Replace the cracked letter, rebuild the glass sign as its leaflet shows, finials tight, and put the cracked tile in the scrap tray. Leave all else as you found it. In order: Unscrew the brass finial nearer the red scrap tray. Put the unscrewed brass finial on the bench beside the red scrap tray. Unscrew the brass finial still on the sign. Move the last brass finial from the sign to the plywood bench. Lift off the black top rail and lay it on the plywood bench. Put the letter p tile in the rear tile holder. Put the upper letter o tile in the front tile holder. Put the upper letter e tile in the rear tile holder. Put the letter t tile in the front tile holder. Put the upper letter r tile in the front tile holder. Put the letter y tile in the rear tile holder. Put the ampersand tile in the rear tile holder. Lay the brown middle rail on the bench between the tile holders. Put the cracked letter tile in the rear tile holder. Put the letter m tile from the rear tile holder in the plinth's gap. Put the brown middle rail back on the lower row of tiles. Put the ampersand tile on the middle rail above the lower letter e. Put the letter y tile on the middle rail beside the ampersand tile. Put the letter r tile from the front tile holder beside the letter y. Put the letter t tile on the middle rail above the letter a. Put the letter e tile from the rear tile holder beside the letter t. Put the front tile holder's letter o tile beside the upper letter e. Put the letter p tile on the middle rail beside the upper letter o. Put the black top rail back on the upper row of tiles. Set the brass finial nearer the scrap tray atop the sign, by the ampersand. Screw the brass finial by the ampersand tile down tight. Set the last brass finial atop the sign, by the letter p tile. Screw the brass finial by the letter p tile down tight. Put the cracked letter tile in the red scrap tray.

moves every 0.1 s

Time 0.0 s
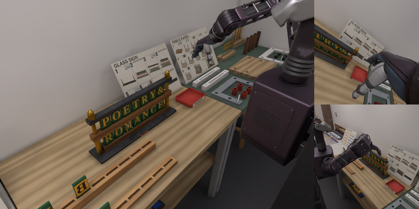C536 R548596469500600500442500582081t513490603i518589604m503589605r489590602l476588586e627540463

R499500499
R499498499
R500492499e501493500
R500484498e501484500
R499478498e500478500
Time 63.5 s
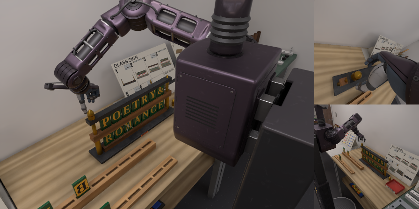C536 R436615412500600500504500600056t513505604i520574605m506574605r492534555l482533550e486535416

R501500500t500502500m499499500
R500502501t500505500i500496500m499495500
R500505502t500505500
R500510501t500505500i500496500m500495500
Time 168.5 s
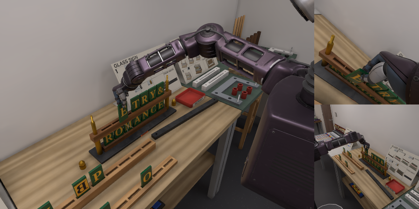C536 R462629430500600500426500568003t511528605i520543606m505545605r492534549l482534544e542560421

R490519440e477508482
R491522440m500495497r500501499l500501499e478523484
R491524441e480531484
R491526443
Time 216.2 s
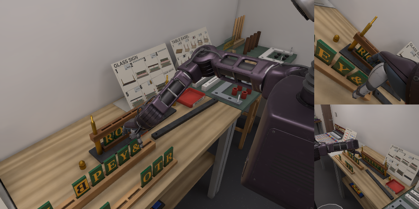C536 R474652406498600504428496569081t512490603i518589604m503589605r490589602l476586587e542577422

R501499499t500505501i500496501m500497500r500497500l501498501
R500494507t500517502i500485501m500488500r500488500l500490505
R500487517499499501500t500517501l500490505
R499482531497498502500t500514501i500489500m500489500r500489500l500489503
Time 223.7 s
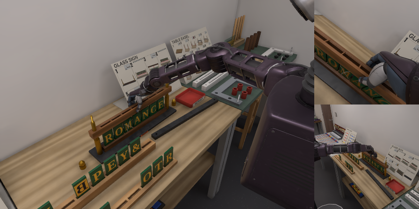C536 R473649453488598484420500561024t513520604i517557605m504556605r490555602l477555592e556578431

R500493498500500502500
R500493498500501502500
hold
R500498498
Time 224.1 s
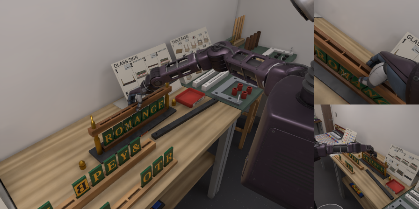C536 R473647453486598484421498561024t513520604i517557605m504556605r490555602l477555592e557577432

hold
hold
R500495498501500500500
R500492498502500499500
R500492499
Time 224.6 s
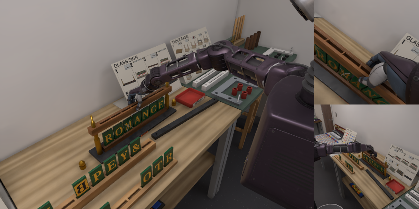C536 R473646453486598485420498560024t513520604i516557605m504556605r490555602l477555592e558576432

hold
hold
hold
R500498498
hold
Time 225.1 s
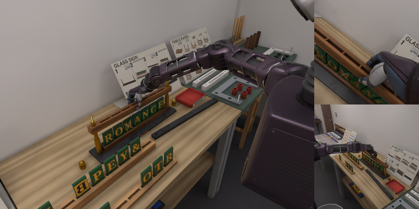C536 R473645453487598485420498560024t513520604i516557605m504556605r490555602l477555592e558576432

hold
R501496499
R501495499501501499500
hold
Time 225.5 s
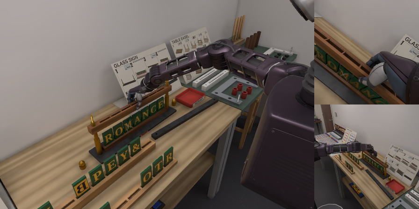C536 R473645453487598486421498561024t513520604i517557605m504556605r490555602l477555592e558575432

hold
hold
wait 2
R500495498
R500493498500500500500
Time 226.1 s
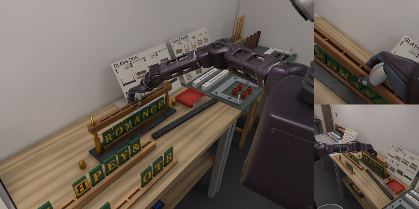C536 R473644453487598486421498561024t513520604i517557605m504556605r490555602l477555592e558575432

R500493498
hold
hold
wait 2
R500494498
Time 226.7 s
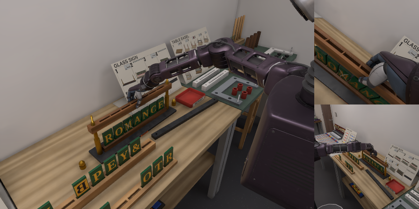C536 R473643453487598486420498560024t513520604i517557605m504556605r490555602l477555592e558574432

R500490498
R500490498
hold
hold
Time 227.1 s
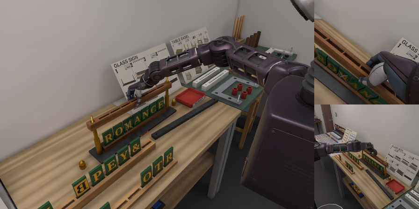C536 R473640453487598486420498561024t513520604i516557605m504556605r490555602l477555592e559573433

hold
hold
R501496499
R501494499
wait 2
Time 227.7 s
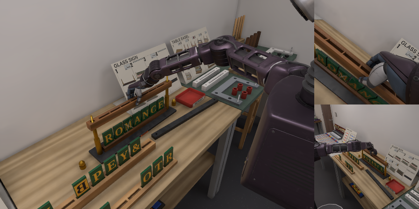C536 R473639453487598486420498560024t513520604i517557605m504556605r490555602l477555592e559572433

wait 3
R500495498
R500493498
hold
hold
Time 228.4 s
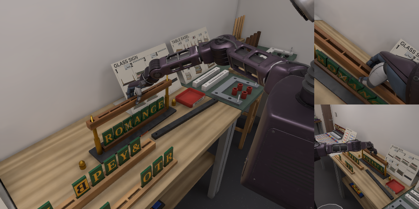C536 R473638453487598486420498560024t513520604i517557605m504556605r490555602l477555592e559572433

R500498499
hold
hold
hold
R500494498
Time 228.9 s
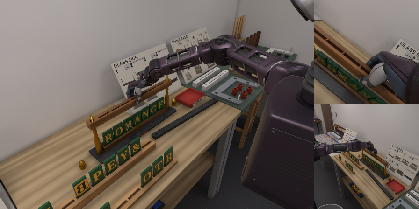C536 R473638453487598486420499560024t513520604i517557605m504556605r490555602l477555592e559572433

R500491498e499493499
hold
R501495499
hold
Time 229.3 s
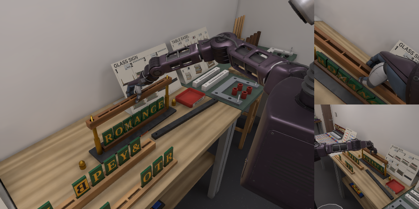C536 R473636453487598486420498560024t513520604i517557605m504556605r490555602l477555592e559570433

hold
R500499498
hold
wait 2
R500491498500501500500
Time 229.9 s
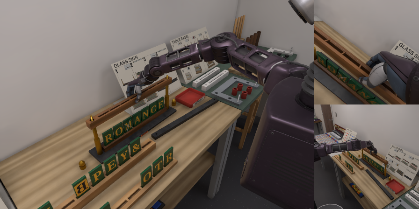C536 R473636453487598486420499561024t513520604i517557605m504556605r490555602l477555592e559570433

R500485498
R500483498500501501500
R500486498
hold
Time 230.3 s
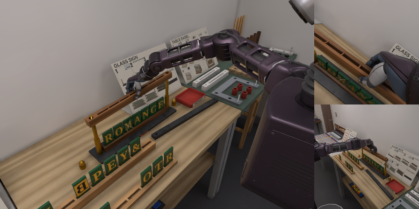C536 R472630453486598486421498561024t513520604i517557605m504556605r490555602l477555592e560567433

R500496499
hold
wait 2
R500497498499500501500
R500496498
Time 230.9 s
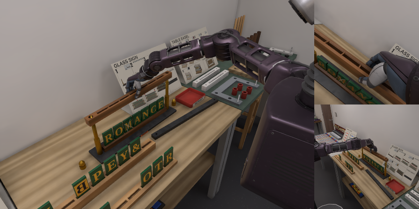C536 R472630453486598485421498561024t513520604i516557605m504556605r490555602l477555592e561567433

R500496498499501501500
hold
hold
hold
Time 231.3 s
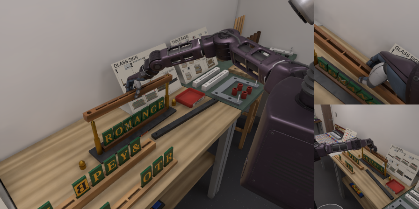C536 R472629452485598484421498561024t514520604i516557605m504556605r490555602l477554592e561567433

hold
R500491498
R500483498
R500478498
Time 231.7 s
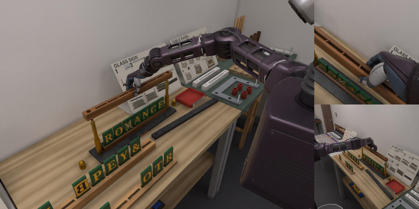C536 R472625452485598484421498561024t514520604i516557605m504556605r490555602l477554592e561566433

R501479499
R501482499
R501485498
R500490498e501492499
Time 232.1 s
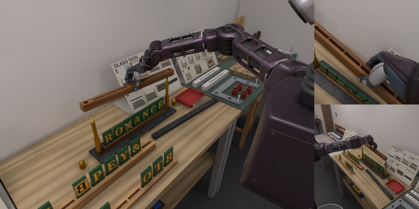C536 R472619452485598484421498561024t515520604i516557605m504556605r490554602l477554592e563563434

R500495498
Rt503536483
Rt501536483r500497499
Rt500536483
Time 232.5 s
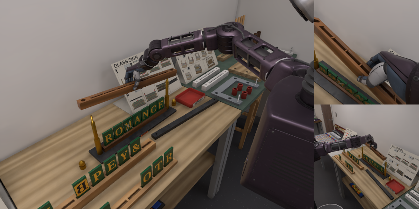C536 R472619452485598484421498562023t517521604i516558605m504555605r490553602l477554592e562561433

R504495495500499500500t498536483
R510489490t497536483
R520491482501498500500
R531503473
